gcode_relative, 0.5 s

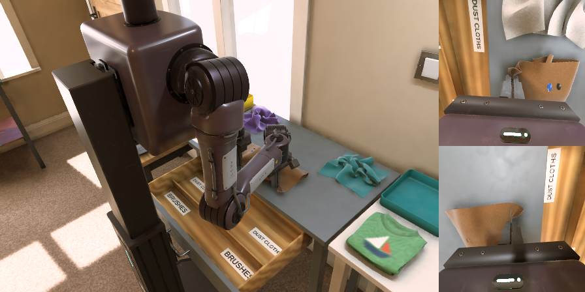R 366 -100 815, 1 0 -100, -100 0 -1, 3. L 347 84 815, 1 0 -100, 100 0 1, 3. Base. Camera -245 -682 1613, 45 67 -59, 78 -61 -10

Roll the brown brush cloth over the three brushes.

T1 G91 G1 X17.7 Y-0.6 Z32.7 A0.0 B-3.1 C0.0 S3.9
T2 G91 G1 X22.9 Y-0.1 Z32.4 A0.0 B-3.2 C0.1 S3.9
